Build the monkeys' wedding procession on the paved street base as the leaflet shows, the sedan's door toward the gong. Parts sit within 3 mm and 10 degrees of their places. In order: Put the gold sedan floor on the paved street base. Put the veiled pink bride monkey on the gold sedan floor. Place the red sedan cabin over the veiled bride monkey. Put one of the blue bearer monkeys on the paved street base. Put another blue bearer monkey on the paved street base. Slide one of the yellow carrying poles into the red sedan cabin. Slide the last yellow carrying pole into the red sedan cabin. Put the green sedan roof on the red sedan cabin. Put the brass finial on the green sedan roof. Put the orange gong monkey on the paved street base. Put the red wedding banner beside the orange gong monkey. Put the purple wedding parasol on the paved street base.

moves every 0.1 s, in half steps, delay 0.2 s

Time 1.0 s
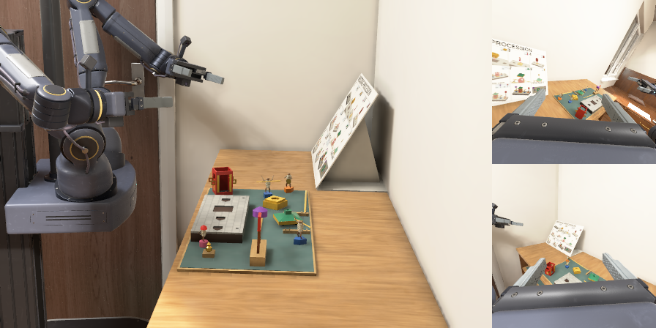C515 R455564618577507564564482425110e359532632 L473569753563507423427474437110e375516799

hold
R500494500 L500496500
R500482500e500484500 L500484500e500484500
R500468503e500466500 L498468501e500466500
R500456503e500456500 L500456503e497458500
R498448501e501456504 L500448503e492460499
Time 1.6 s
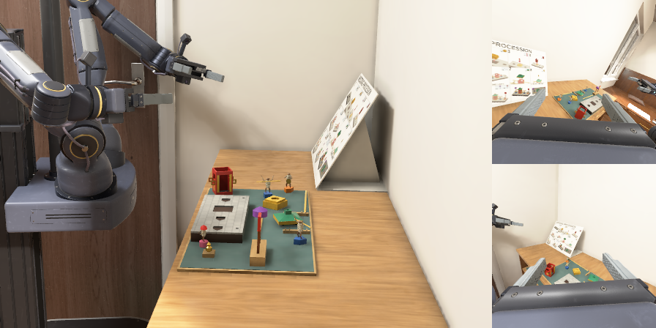C515 R455560618576507564564482425110e359529633 L473565753563507423427474437110e374512799

R500450500e500458503 L500450500e494460499
R501456502e500458500 L500456500e497458500
R501462502e500460500 L501462502e503460500
R498460501e500460500 L500460503e502460499
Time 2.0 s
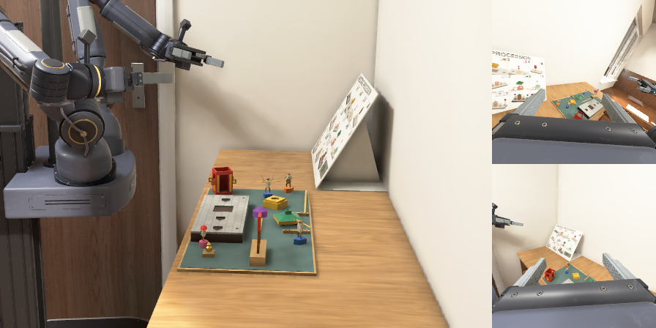C515 R455550618577507564564482425110e359519633 L473554753563507423427474437110e373503798

R498460501e500460500 L500460503e500460500
R498458501e500460500 L498460501e500460500
R501468502e499464496 L500468500e507460503
R501480502e498472494 L500480500e512466504
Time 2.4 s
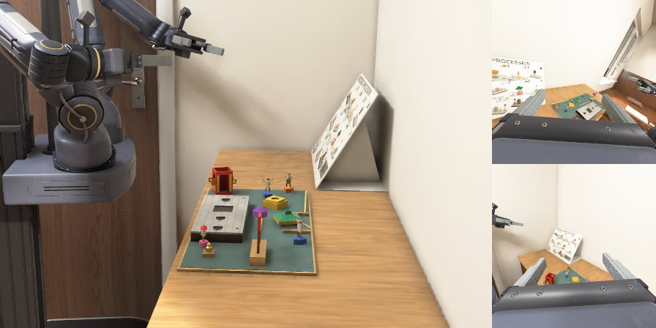C515 R454541618576507564564482425110e359510633 L473545753563507423427474437110e373494798

hold
hold
hold
hold
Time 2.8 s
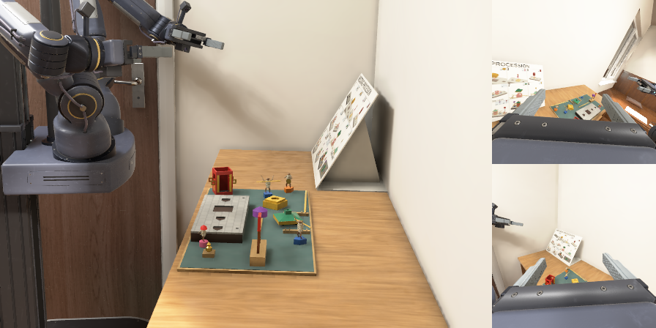C515 R455539618576507564564482425110e358507632 L473543753563507423427474437110e375490799

hold
B500498499
B498490497
B496479495
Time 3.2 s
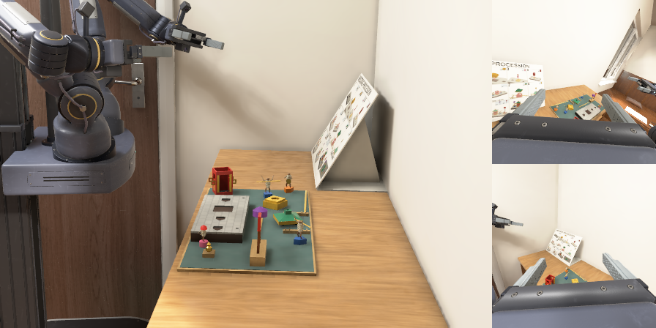C515 R455539618577507564564482425110e358507632 L473543753563507423427474438110e375490798

B494468492
B493460490
B491452487
R499500498 B489445486
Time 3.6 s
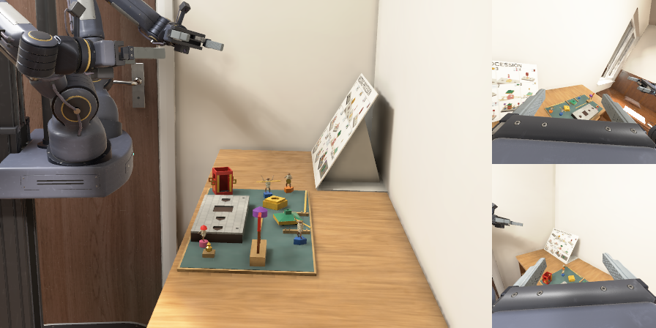C515 R451538603578507562562482424110e355507620 L473543738561507421425474439110e376490786

B489441485
B488436483
B487434482
B487435483
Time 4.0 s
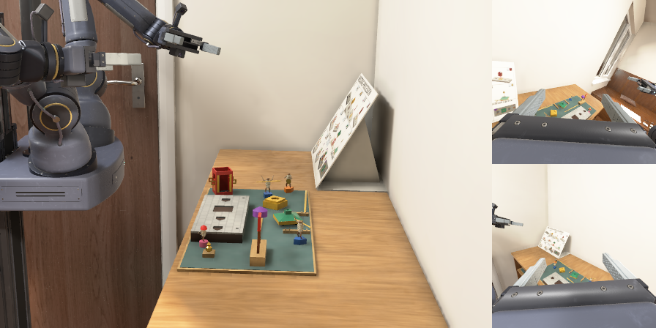C515 R443539574581507558559482421110e348507595 L471543707558507419422474443110e376490760

B489439484
B489442485
L501500504 B490449487
B492454488
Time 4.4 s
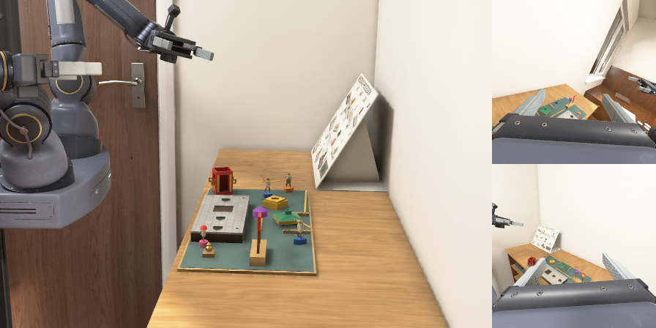C515 R433539542584507554555482418110e339507569 L467543674553507416420474447110e376490732

B494464490
B495473493
B497484496
hold
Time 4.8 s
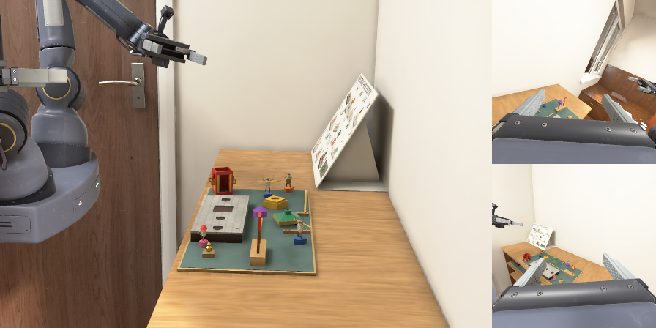C515 R426539524585507552552482417110e333507553 L465543655551507414418474449110e375490715

hold
R506500506499500501500 L501504504501500501500 B500500500
R524508508498502510500 L500528497507500510500
R546516511498504521500 L503552492512500521500
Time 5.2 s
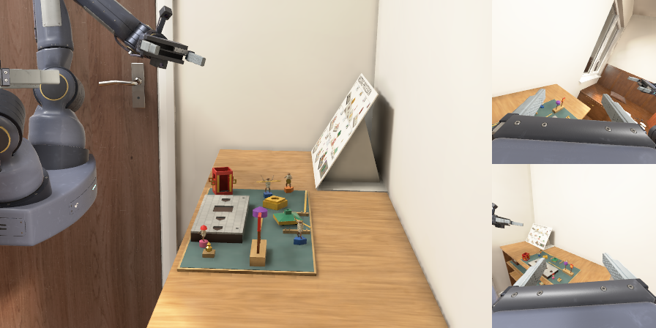C515 R426539523585508552552482417110e333507552 L465543654551508414418473449110e375490714

R567524521497506528500 L506570497516500529500
R574532529495508532500 L504576502519498529500
R576540530494510534500 L501578504522496529500
R573544530494512534500 L498576507523496527500
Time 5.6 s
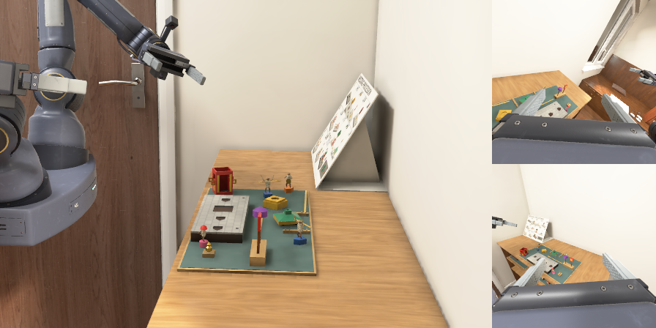C515 R439544527584526548551490415110e344499555 L465558652548527416424465445110e380490714

R573552533491512534500 L500578511523494527500
R570556536489512532500 L501578516524492525500
R567560538489514529500 L501576521525490523500
R564566541488514528500 L501576524528490520500
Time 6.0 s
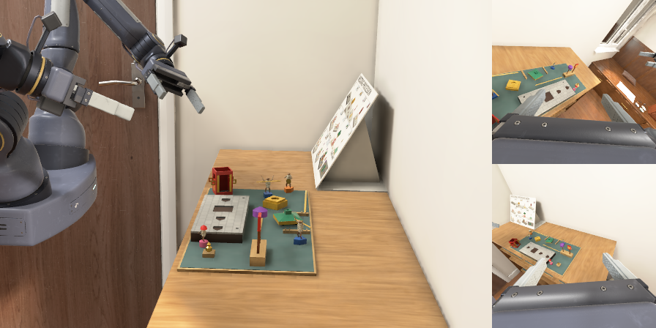C515 R456555534578549538545497411110e356493557 L465575655544550425435461435110e387490714

R558570544487514527500 L504572527529488519500
R556572546487514524500 L509570530529486516500
R550572552488514520500 L515568536531484512500
R545572556488512517500 L520566539531482506500
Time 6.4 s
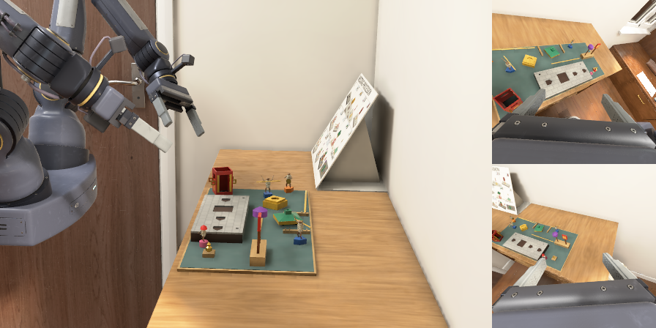C515 R469571543569567525536497407110e368490556 L467591660541570442446467422110e395490714

R538572560490510513500 L527558537530480499500
R534570562490510510500 L533552535528480495500
R524554554493508504500 L532536525520484492500
R515538547496506501500 L531518515513488488500
